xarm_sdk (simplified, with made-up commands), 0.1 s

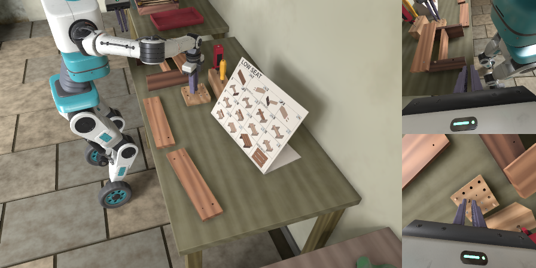R 467 -326 61, 0 0 -100, 81 58 0, 16. L 299 205 174, -6 -70 -71, -100 8 0, 10. Base. Camera -66 -1475 998, 32 64 -70, 90 -44 0
right.set_servo_cartesian([467.1, -325.7, 61.0, 179.9, -0.2, 125.8])
right.set_gripper_position(107)
left.set_servo_cartesian([298.5, 205.0, 173.5, -179.9, -44.8, -94.6])
left.set_gripper_position(68)
base.move(0.0, 0.0, 0.0)

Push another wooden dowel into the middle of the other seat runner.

right.set_servo_cartesian([466.2, -325.2, 50.0, 179.8, -0.1, 125.8])
base.move(0.1, 0.1, 0.0)
